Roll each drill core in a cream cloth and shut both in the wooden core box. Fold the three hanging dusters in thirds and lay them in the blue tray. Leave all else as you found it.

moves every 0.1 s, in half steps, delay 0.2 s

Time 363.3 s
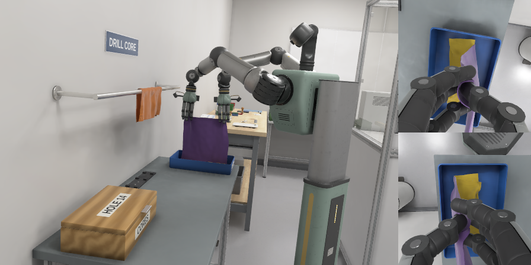C510 R540567730508599490487491401000t500494645i523494643m500509650r477497644e608472739 L487566736494599492511509599000t500504644i523503644m500489649r477507643e523482673

R499512478 L499510476
R499514476 L499514476
R499516476 L502516474
R499518476 L502518474
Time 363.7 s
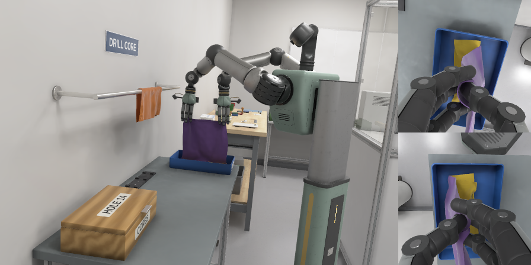C510 R539570726507599490487491401000t500494645i523494643m500509650r477497644e607473739 L486569732493599492511509599000t500504644i523503644m500489649r477507643e519480668

R499520476 L500520474
R499522476 L499520476
R501522478 L499520476
R501518478 L501518478
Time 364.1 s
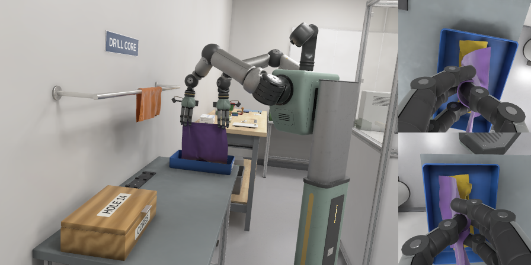C510 R538574721508599490487491401000t500494645i523494643m500509650r477497644e605475738 L486573727493599492511509599000t500504644i523503644m500489649r477507643e514480663

R501516480 L501516480
R501514482 L501514482
R501512486 L503510486
R501508490 L503506490
